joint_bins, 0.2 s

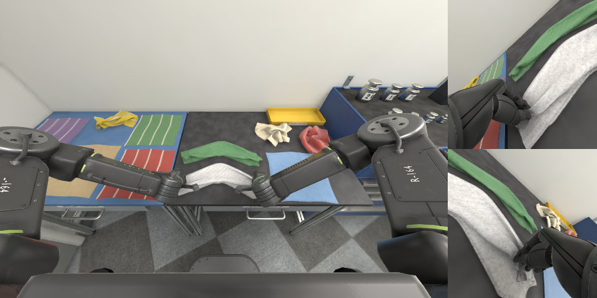R joints 89 32 -133 126 -156 79 -50, 413 -130 818, 3 -1 -100, 98 -21 3, 0, tips 11 44 103, 18 38 104, 2 44 107, -10 38 102, -23 40 92. L joints 87 43 -132 126 20 -73 121, 423 170 817, 3 0 -100, -98 -18 -3, 0, tips 12 -32 105, 18 -43 106, 4 -41 106, -11 -39 102, -24 -40 92. Torso joints 729. Base. Head 0 50. Camera 129 0 1395, 64 0 -77, 0 -100 0

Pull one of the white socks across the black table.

127 127 127 128 124 129 129 2 124 90 146 131 155 138 127 151 134 127 141 129 127 143 129 127 128 128 128 125 126 130 3 124 164 146 130 99 137 127 108 133 127 115 129 127 111 129 128 128 128 128 128 128
